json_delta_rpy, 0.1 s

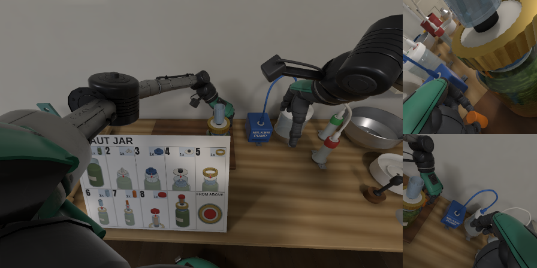R 458 19 302, 2 0 -100, 95 32 1, 96, tips 15 -12 123, 21 106 124, 4 106 125, -13 107 121, -28 104 102. L 595 238 72, 0 1 -100, -18 98 1, 8, tips 15 -31 124, 15 -63 125, 7 -44 63, -10 -41 56, -22 -41 51. Base. Head 30 42. Camera 102 41 578, 59 37 -72, 50 -87 -3

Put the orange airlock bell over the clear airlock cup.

{"left": {"position": {"x": 0.8, "y": 0.6, "z": 17.7}, "grip": 0.00}}
